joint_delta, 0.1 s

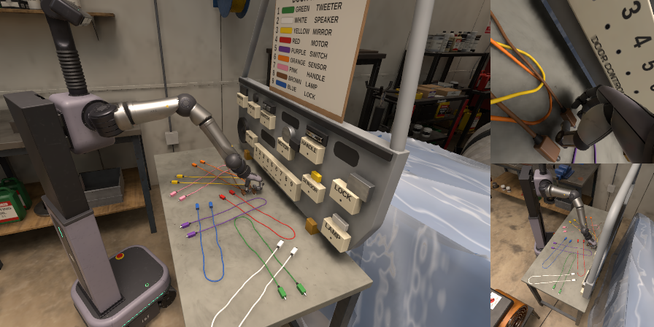R joints 104 26 -33 74 -59 20 67, 481 -534 6, -5 -11 -99, 87 -48 1, 15, tips 14 20 91, 14 59 91, 5 36 63, -8 34 55. Torso joints 808. Base. Camera -293 -1093 673, 69 55 -48, 64 -77 3

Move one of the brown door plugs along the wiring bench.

R495501501497504501498501t500500499i500500500m500500500r500500500 B500500500
